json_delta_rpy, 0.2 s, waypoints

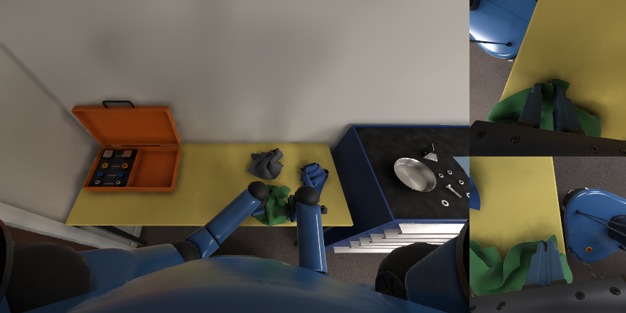R 336 -240 47, 0 0 -100, -100 0 0, 2. L 368 -84 15, 1 -1 -100, 96 27 1, 21. Base. Head 0 57. Camera 99 0 887, 54 0 -84, 0 -100 0

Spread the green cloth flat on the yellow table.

{"right": {"position": {"x": 0.3, "y": -0.1, "z": -0.1}, "rotation": {"roll": 0.0, "pitch": 0.1, "yaw": 0.0}, "grip": 0.00}, "left": {"position": {"x": -1.0, "y": 0.9, "z": -3.3}, "rotation": {"roll": 0.2, "pitch": 0.5, "yaw": 0.0}}, "base": {"forward": -0.2, "left": -0.2, "turn_left": 0.0}}
